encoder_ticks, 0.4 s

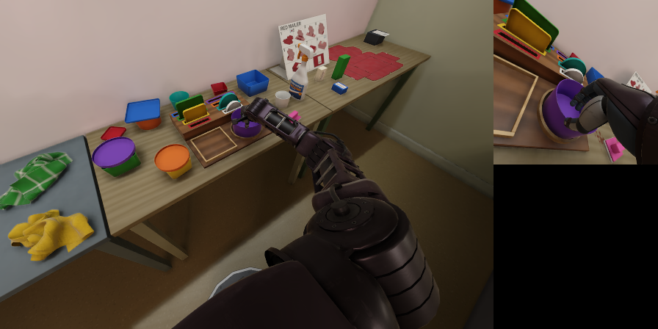R joints 38 48 -33 76 28 -54 40, 608 -398 110, 17 -7 -98, 91 -36 18, 22, tips 12 22 104, 18 57 106, 4 57 105, -10 56 103, -23 59 92. Torso joints 694. Base. Head -36 53. Camera 111 -46 627, 48 -35 -80, -59 -81 0
2481,2598,1670,2910,2363,1436,2502,22,12,22,104,18,57,106,4,57,105,-10,56,103,-23,59,92,694,0,0,2048,1639,2653

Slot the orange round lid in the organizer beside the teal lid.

2500,2614,1678,2944,2384,1390,2494,22,12,21,104,17,58,106,4,56,105,-10,57,103,-24,58,92,694,0,0,2048,1639,2653
